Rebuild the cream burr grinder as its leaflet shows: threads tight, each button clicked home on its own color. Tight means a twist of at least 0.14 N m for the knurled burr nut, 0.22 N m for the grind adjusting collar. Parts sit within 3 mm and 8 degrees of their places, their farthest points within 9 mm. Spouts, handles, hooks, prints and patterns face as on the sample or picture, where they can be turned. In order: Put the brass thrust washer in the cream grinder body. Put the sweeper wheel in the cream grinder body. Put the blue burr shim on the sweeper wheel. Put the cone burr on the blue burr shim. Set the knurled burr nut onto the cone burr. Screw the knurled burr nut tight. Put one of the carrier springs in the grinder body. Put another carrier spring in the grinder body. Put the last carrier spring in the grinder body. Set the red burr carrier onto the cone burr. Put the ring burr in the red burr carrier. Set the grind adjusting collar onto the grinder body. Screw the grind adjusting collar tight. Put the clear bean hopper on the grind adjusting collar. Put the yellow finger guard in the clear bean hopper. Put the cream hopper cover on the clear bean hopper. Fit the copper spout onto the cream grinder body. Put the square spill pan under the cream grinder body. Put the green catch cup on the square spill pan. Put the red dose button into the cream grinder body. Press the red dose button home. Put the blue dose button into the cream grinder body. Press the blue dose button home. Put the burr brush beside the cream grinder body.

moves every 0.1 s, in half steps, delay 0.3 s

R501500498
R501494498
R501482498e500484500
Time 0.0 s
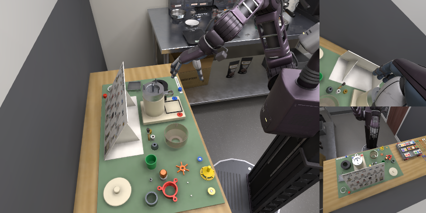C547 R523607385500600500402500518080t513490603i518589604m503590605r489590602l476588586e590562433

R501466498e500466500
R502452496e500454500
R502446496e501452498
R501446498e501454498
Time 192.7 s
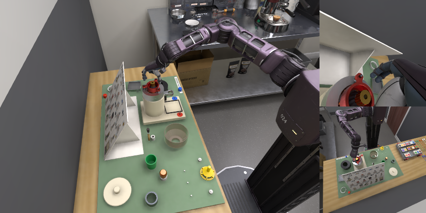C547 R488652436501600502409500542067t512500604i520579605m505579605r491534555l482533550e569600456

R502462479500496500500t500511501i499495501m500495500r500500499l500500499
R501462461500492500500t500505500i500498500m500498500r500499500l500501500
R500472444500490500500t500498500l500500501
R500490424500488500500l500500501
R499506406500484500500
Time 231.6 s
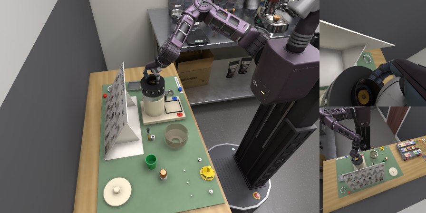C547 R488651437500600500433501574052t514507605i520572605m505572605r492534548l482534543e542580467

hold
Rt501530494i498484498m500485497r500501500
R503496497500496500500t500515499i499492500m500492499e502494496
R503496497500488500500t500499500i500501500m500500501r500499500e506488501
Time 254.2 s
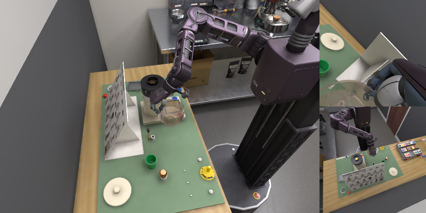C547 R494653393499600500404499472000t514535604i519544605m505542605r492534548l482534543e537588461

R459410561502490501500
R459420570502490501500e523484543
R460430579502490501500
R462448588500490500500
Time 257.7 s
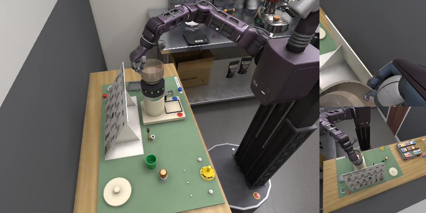C547 R475635433502600501410502457000t513535604i520544605m505542605r491536547l481535543e546590486

Rt500499500i500501500m500501500
Rt500498500i500503500m501503500
Rt500496500i500504500m501504500
Rt500491500i501510500m501511500r500500501l500500501
Rt500491500i500508500r500498505l501498504
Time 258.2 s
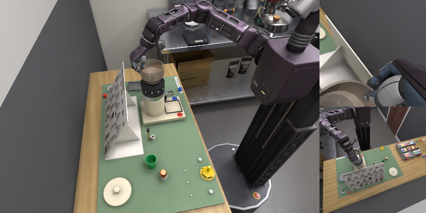C547 R475635433502600501410502457000t513533605i520545605m504543606r491536547l482535543e546590486

Rt500494500i500504500m500506500r500499504l500499503
Rt500499500l501498504
Rr501498503l500500502
hold
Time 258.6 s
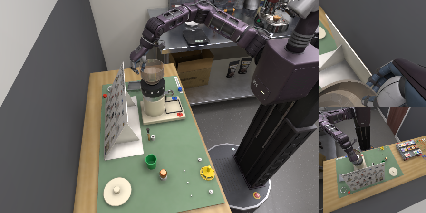C547 R475635433502600501410503457016t513525605i520554605m505553605r491535550l482534545e546590486

R503496497r500499503l500500501
Rr500501503l501499502
hold
R503496499l500500501
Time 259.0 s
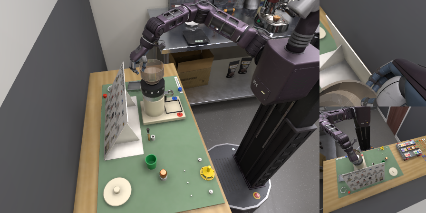C547 R475635433502600501410503457016t513525605i520553605m505554605r492533554l482534548e546590486

R503488499l500500501
R503474499
R503460497
R503452497
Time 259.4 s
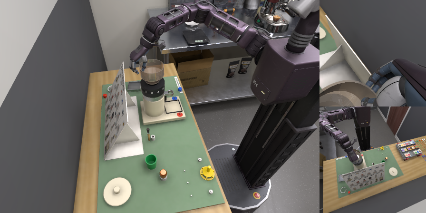C547 R475634433502600501410503457016t513525605i520553605m505554605r492534556l482533550e546590486

R505464498
R503482499
hold
hold
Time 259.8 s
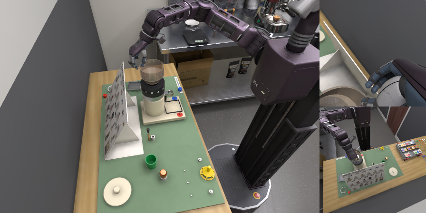C547 R475626433502600501410502457016t513525605i520553605m505554605r492534556l482533550e546587485

hold
R510480491500498500500t500496500i500504500m500503500
R518462484500494500500
R531464472502492501500e510476498
R545484461502490501500e510480502
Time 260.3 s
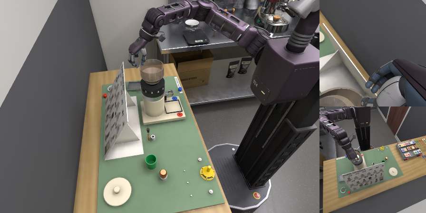C547 R475625432503600501410503457017t513525605i520554605m505554605r492534556l482533550e546587485

R560508445500488500500e508488506
R569524436498486499500e506498507
R576540430500482500500e501502503
R576550428500480500500e497504497
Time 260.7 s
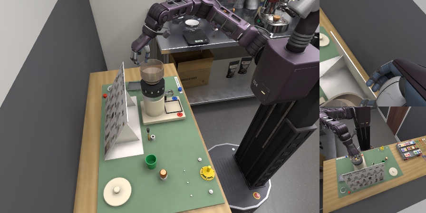C547 R481621427502600502412502452023t513521605i520557605m505557606r492534556l482533550e548583485

R578556429500478500500e492506492
R577560431498478499500e488508486
R576562430498476499500
R573562431498476499500
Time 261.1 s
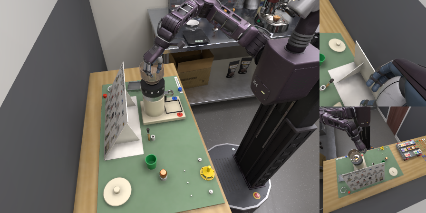C547 R496629413501600502419502441023t513521605i520557605m505557606r492534556l482533550e548583484

R572564433500476500500
R573564431499476502500
R571564430499476502500
R571564430498474499500
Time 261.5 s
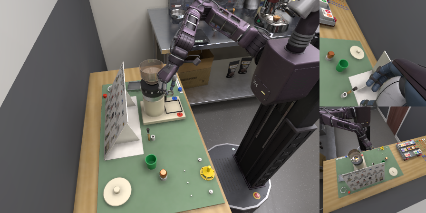C547 R511642399501600501430502429023t513521605i520557605m505557606r492534556l482533550e543586478

R569564430498476499500e470530437
R568564427498476499500e472532429
R567562424500476500500
R565562423500478500500
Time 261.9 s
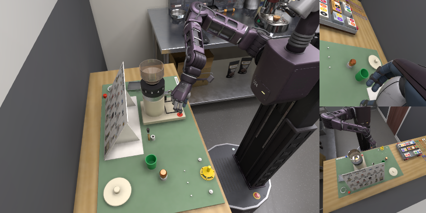C547 R525655386501600501443501418023t513521605i520557605m505557606r492534556l482533550e537592467

R564560421499480502500
R561558419497480501500
R556554415497480501500
R549550415500482500500e506542405
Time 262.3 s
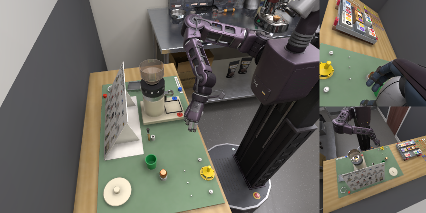C547 R538668370501600501457501410023t513521605i520557605m505557606r492534556l482533550e532601450

R541542420500486500500e511532413
R531534433499490502500e512530431
R519528456e511528455
R509524478
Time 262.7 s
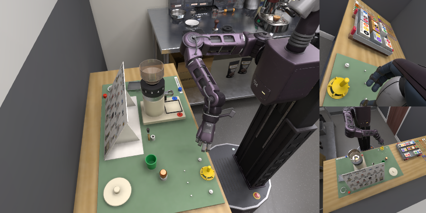C547 R548679354500600501469501405023t513521605i520557605m505557606r492534556l482533550e533610432

R503516493500498500500
R502506496
R501502498500500500500
hold
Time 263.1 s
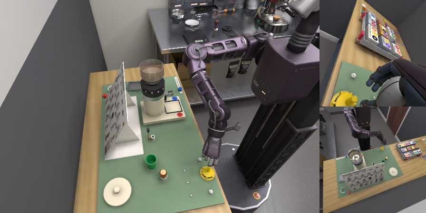C547 R551684346500600501472500404023t513521605i520557605m505557606r492534556l482533550e534614426

hold
hold
R502520501
R500542500498502499500
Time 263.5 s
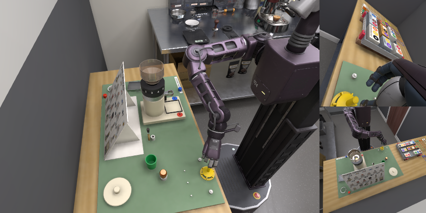C547 R551685345500600501473500404023t513521605i520557605m505557606r492534556l482533550e534614425

R501556498
R501552498
R503542499
R502532501
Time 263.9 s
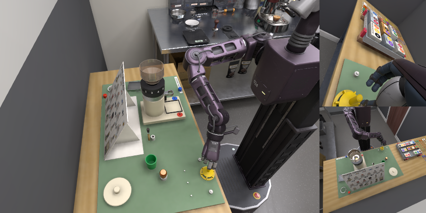C547 R551692345500600500472500404023t513521605i520557605m505557606r492534556l482533550e535621426

R502516501
hold
hold
Rt500506500i500496500m500495500
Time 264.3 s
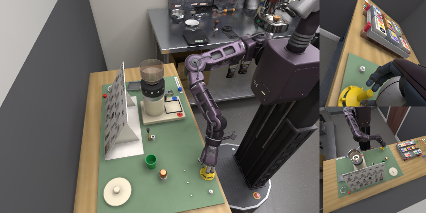C547 R551698345500600500472500404023t513521605i520557605m505557606r492534556l482533550e535626425

hold
Rt500506500i500496500m500494500
Rt500505500i500495500m500494500
Rt500505500m500494500
Rt500503500i500495500m500496500
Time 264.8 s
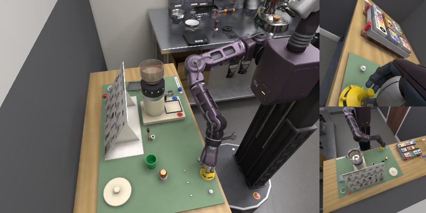C547 R551698345500600500472500404013t513527605i520554605m505552606r492534556l482533550e535626425

Rt500500499i500495500m500500499
hold
Rt500508498i499499499m500495498r500500499l500500499
Rt500510498r500500497l500500498
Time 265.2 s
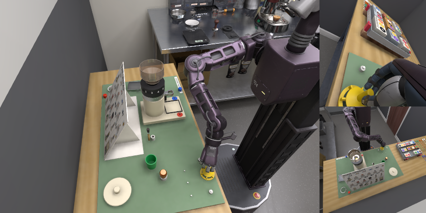C547 R551698345500600500472500404009t513527605i521548606m505549606r492534556l482533550e535626425

Rt500509498
Ri499498499l500500498
Rr500500498l501500498
Rm500495498
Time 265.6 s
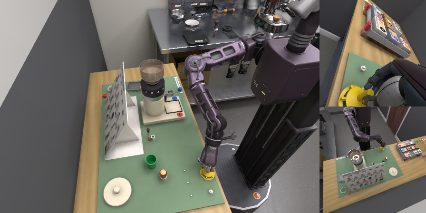C547 R551698345500600500472500404007t513529605i520550605m505549606r492534554l482533549e535626425

Rr499500498l500501498
hold
R501494498
R501484498
R498468504r500501499e495468502
R490452513500504500500
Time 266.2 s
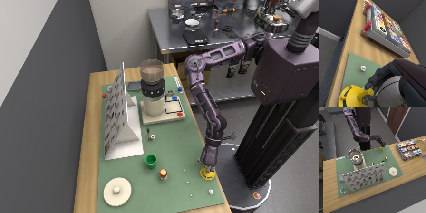C547 R551698345500600500472500404007t513529605i520549605m505549606r491534551l482534546e535626425

R480438526502506501500
R470426539500508500500
R461416551500508500500
R455412555500510500500e493418567
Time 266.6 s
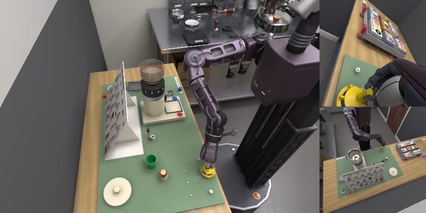C547 R549689348500600500470500405007t513530605i520551605m505547606r491535550l482534546e534618428

R454412557502512501500t501507498i499494498m500499499
R453414558502512501500t502508498i499493498m500499499l500500499
R453414558500512500500r500501499
R453414558501514498500l500501499
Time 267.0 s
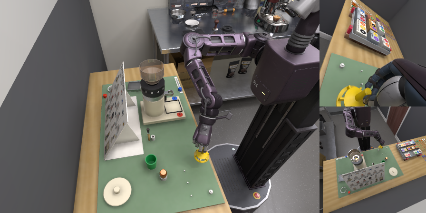C547 R539670360500600500462500407005t512530604i520551605m505545605r491535550l482534546e532603441

R451414559501514498500r500501499e523434569
R453416560502514501500t502505498i499495498m500499500
R451416559502516501500l501500500
R453418558502516501500i499494498r500499501l501499501
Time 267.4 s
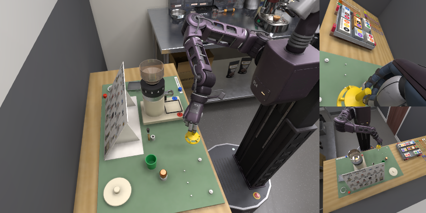C547 R530655371500600500455500411005t512530605i520551606m505545604r491536549l481535544e536590456

R451416559500514500500t502506499
R450418561500514500500
R451420564502516501500
R450420566502516501500
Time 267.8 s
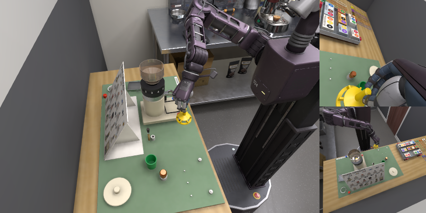C547 R520638383500600500446500416006t513530604i521551605m505545605r492535550l482534545e541582469

R452424567502514501500e527484540
R450426570500514500500e526486535
R449432574500514500500e524490534
R447436578500514500500
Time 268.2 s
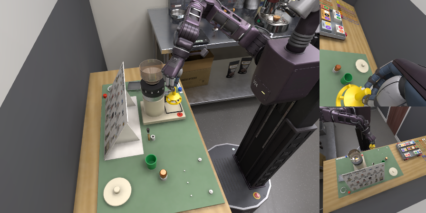C547 R509622397500600500437500422005t513530605i521551605m505545605r492535550l482534545e547579478

R450446581502512501500
R450454587502512501500
R453470591502512501500t502507498i498494498
R460490589500510500500m500501500
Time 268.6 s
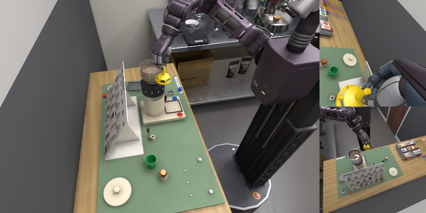C547 R499610413500600500430500428005t513530605i521551605m505545605r492535550l482534545e551579485

R471512579502508501500m501500500e514518532
R479526565502506501500t502506498e515516530
R488538543e510524528
R496552520m499500500e505528524
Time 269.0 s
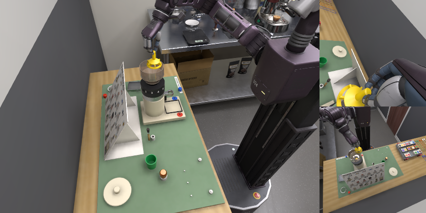C547 R490607431500600500425500433006t513530605i520551605m505546605r492535550l482534545e553582491

R501564503
R503572497
R503566497500502500500
R503552499
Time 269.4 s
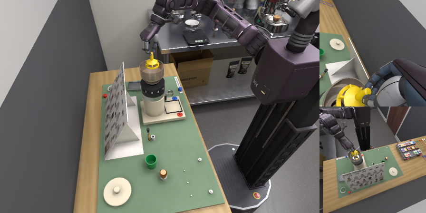C547 R488617437500600500424500434006t513530605i520551605m505546605r492535550l482534545e554587495

R503532499
R502516496
R502504496
hold
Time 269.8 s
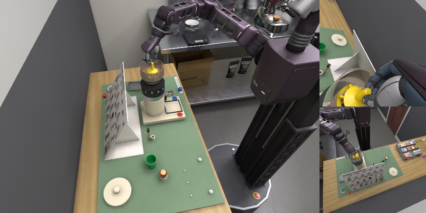C547 R489628437500600500424500435006t513530605i520551605m505546605r492535550l482534545e554591497

hold
R503502499499498502500
R502506501501494503500
R500508500503490503500
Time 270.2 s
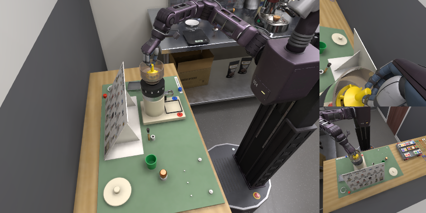C547 R488629437500600500424500435006t513530605i520551605m505546605r492535550l482534545e554592497

R500510500503488503500
R501510498503490503500
R501512498
R501512498
